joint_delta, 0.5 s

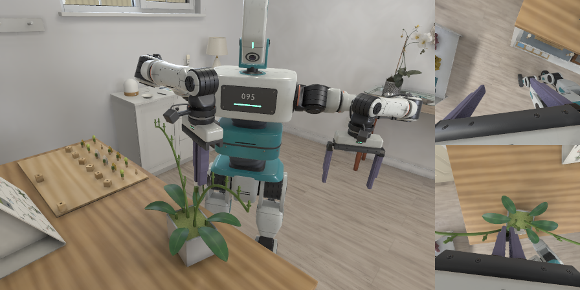R joints 114 11 -102 65 -66 95 97, 531 -66 309, -1 -2 -100, -71 -71 2, 9. L joints 127 93 -113 136 -81 101 -135, 280 359 217, 0 0 -100, 0 -100 0, 128. Torso joints 395. Base. Camera 1139 119 713, -88 -20 -43, -23 97 2

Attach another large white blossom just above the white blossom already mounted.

R500500500501500500500515 B500500500
